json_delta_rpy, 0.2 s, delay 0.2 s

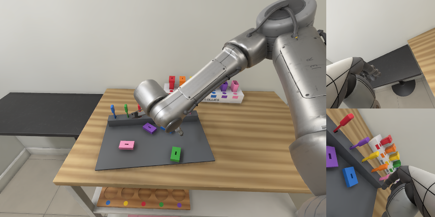R 528 -226 922, -21 -42 -88, 89 -46 1, 60, tips 10 -1 134, 16 103 135, 7 47 80, -11 43 71. L 561 353 1127, 0 0 -100, -100 0 0, 104, tips 9 10 133, 25 -112 135, 7 -113 135, -11 -113 131. Base. Head -18 39. Camera 136 -27 1349, 73 -24 -63, -31 -95 0

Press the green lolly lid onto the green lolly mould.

{"right": {"position": {"x": -17.2, "y": 10.9, "z": -25.4}, "rotation": {"roll": -1.3, "pitch": 0.8, "yaw": -0.5}}}
